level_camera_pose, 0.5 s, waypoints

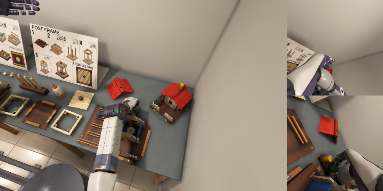R -30 728 380, 40 91 -1, 3 -1 100, 20, tips 15 29 124, 24 63 125, 6 63 125, -10 40 64, -21 40 57. L -365 224 475, 94 -1 -35, -33 -33 -88, 96, tips 15 12 123, 21 -106 124, 4 -106 125, -13 -107 122, -28 -104 102. Base. Camera 766, 2 83 55, 100 -3 0
R492682345540591499503499600020t500500500i500500500m500500500r500500500l500500500 L409556369594499465467467412096t500500500i500500500m500500500r500500500l500500500 B500500500

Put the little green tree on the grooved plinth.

R492677345540591499503499600005t500504499i500497499m500498499r500500497l500501498
